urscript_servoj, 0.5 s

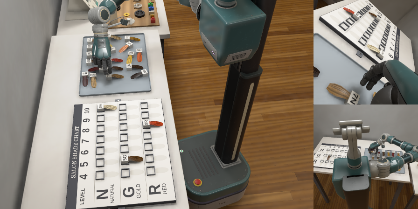R joints 72 68 -79 107 107 -58 -46, 474 -191 66, 0 0 -100, 24 97 0, 34, tips 15 22 124, 24 72 125, 6 71 125, -10 40 66, -21 39 60. Torso joints 678. Base. Camera 670 978 1070, -23 -65 -73, -94 34 0
servoj([1.2514, 1.1924, -1.3753, 1.8643, 1.8734, -1.0198, -0.8086])
rq_move(164)
set_thumb([0.015, 0.022, 0.124])
set_index([0.024, 0.072, 0.125])
set_middle([0.006, 0.071, 0.125])
set_ring([-0.010, 0.040, 0.066])
set_little([-0.021, 0.039, 0.060])
set_torso([0.678])
set_base([0.000, 0.000, 0.0000])

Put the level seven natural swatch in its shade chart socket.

servoj([1.1875, 1.1753, -1.3932, 1.8404, 1.8449, -0.9595, -0.8447])
rq_move(169)
set_thumb([0.015, 0.024, 0.124])
set_index([0.024, 0.070, 0.125])
set_middle([0.006, 0.069, 0.125])
set_base([0.000, 0.000, -0.0001])
